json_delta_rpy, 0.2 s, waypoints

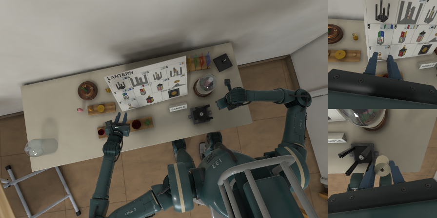R 362 -94 940, -2 0 -100, 25 -97 -1, 36. L 389 436 948, 74 -20 -64, -24 -97 2, 24. Base. Camera 278 237 1922, 11 -2 -99, -17 -99 0

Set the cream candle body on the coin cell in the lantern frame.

{"right": {"position": {"x": -23.9, "y": 80.6, "z": -1.5}, "rotation": {"roll": 0.3, "pitch": 0.2, "yaw": 4.2}, "grip": 0.30}, "left": {"position": {"x": -0.1, "y": 0.0, "z": -0.1}, "rotation": {"roll": 0.2, "pitch": 0.3, "yaw": -0.3}}, "base": {"forward": 0.1, "left": -0.2, "turn_left": 0.0}}
